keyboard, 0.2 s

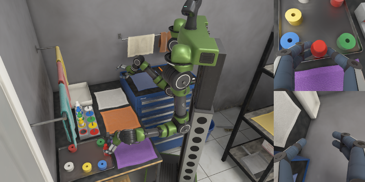R -148 873 1512, -86 37 35, -35 -93 14, 60, tips 0 -39 146, 12 38 147, -12 38 147. L -189 1043 840, -64 77 -7, -11 0 99, 29, tips 0 23 144, 12 -23 146, -12 -23 146. Base. Camera 1104, 0 58 82, 100 0 0

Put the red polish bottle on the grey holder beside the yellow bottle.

R> x1 L> r2 x15
